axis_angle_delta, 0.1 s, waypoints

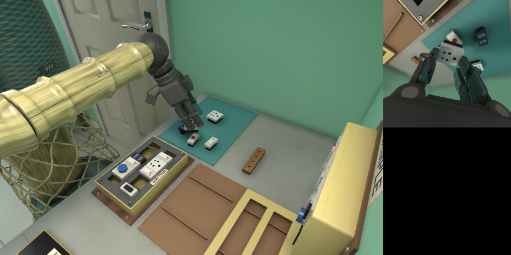R 706 27 898, 39 17 -91, -40 92 0, 43. Camera 924 -485 1321, -31 70 -64, 93 37 -4

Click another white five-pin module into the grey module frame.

position: -1.5 -5.2 0.0; rotation: -0.02 0.00 -1.00 29.9; gripper: 3.3
